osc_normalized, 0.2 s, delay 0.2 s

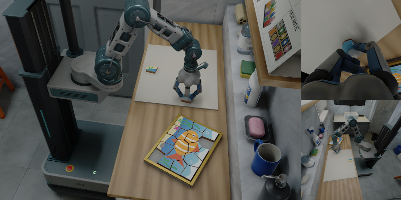R 548 -7 39, 1 0 -100, -1 -100 0, 0, tips 0 22 127, 25 0 160, 0 -18 94, -25 0 159. Base. Camera 537 -1071 1047, -11 70 -71, 99 17 2

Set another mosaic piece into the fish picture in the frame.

[0.004, 0.000, 0.057, 0.000, 0.000, 0.000, 1.00, 0.000, 0.000, 0.000, 0.000, 0.000, 0.000, 0.000, 0.000, 0.000, 0.000, 0.000, 0.000, 0.000, 0.000, 0.000]
